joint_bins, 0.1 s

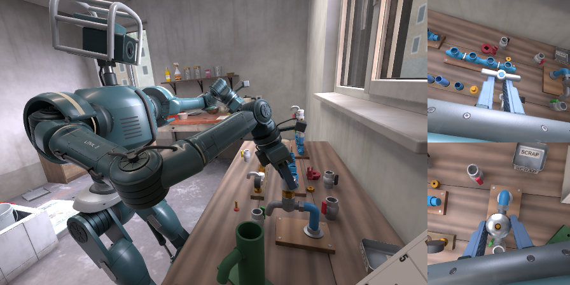R joints 75 18 -68 80 -123 86 37, 594 -42 955, 38 12 -92, 33 -95 1, 39. L joints 77 68 -62 132 -124 85 62, 476 265 1063, 71 3 -71, 4 -100 0, 16. Torso joints 375. Base. Camera 570 -560 1222, -31 91 -28, 95 30 -9

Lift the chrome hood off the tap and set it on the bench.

132 128 130 130 131 133 129 67 128 128 128 128 128 128 128 0 128 128 128 128
